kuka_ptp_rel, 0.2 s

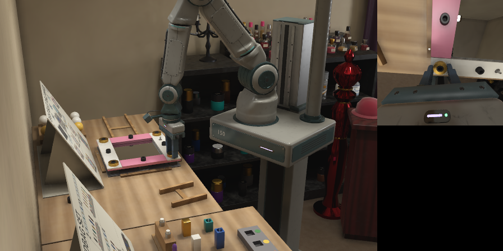R joints 23 32 -8 141 27 9 -40, 329 -160 50, -1 0 -100, -29 -96 0, 35. Torso joints 560. Base. Camera 1373 959 760, -66 -65 -37, -70 71 0

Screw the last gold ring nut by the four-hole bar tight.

PTP_REL {A1 -3.27, A2 0.38, A3 -3.81, A4 0.02, A5 10.73, A6 1.04, A7 15.12}
GRIP(29.7)
